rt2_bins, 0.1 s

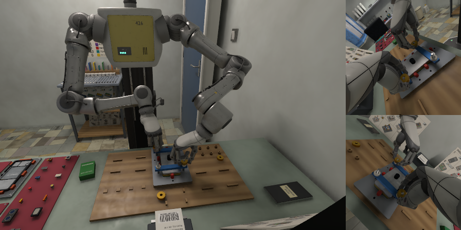R 466 84 80, -1 1 -100, 97 24 -1, 23, tips 15 30 135, 26 69 136, 7 69 136, -11 44 68. L 576 189 78, 1 0 -100, 12 99 0, 23, tips 15 -30 134, 26 -69 136, 7 -70 136, -11 -44 69. Base. Camera 1088 63 544, -88 14 -45, 15 99 1

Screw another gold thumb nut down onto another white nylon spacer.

0 128 128 128 128 128 127 197 128 128 128 128 128 128 128 128 128 128 128 128 128 128 128 129 128 166 195 128 128 128 128 128 128 128 128 128 128 128 128 128 128 128
